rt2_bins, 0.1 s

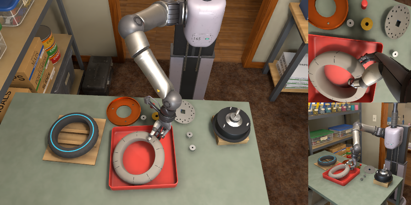R 562 -200 86, 63 -52 -57, -44 36 -82, 55, tips 12 8 104, 20 76 105, 5 75 105, -9 34 51. Base. Camera 1026 -167 984, -58 -3 -81, -5 100 0

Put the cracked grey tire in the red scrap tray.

0 127 129 123 135 136 128 90 129 129 128 128 127 128 128 128 128 128 128 128 128 128 128
